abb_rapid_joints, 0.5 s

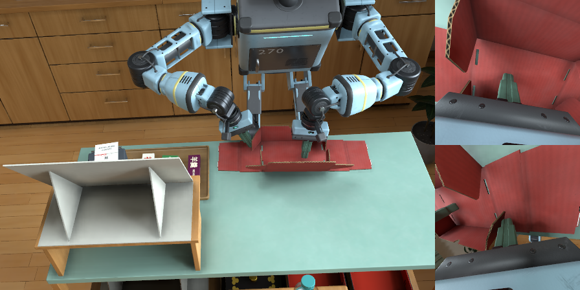R joints 114 53 -88 115 95 -65 62, 474 -154 26, 3 43 -90, -4 -90 -43, 0. L joints 114 20 -86 96 76 -84 73, 528 25 16, 13 -11 -99, -6 -99 11, 0. Torso joints 326. Base. Camera 1599 -212 1184, -70 -3 -72, 1 100 -6
T_ROB_R: MoveAbsJ [114.0,53.3,-87.7,115.3,94.7,-64.7,61.8], vmax, fine, tool0;
T_ROB_R: g_MoveTo 0.0;
T_ROB_L: MoveAbsJ [113.8,20.0,-85.5,96.0,76.5,-84.2,72.6], vmax, fine, tool0;
T_ROB_L: g_MoveTo 0.0;
Set_torso [325.7];
Set_base [0.0,0.0,0.0];

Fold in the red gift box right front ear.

T_ROB_R: MoveAbsJ [114.6,43.7,-89.1,113.8,90.5,-63.5,70.8], vmax, fine, tool0;
T_ROB_R: g_MoveTo 0.2;
T_ROB_L: MoveAbsJ [112.6,20.0,-86.4,95.4,75.5,-83.0,72.1], vmax, fine, tool0;
T_ROB_L: g_MoveTo 0.4;
Set_torso [326.9];
Set_base [-0.1,0.0,0.0];
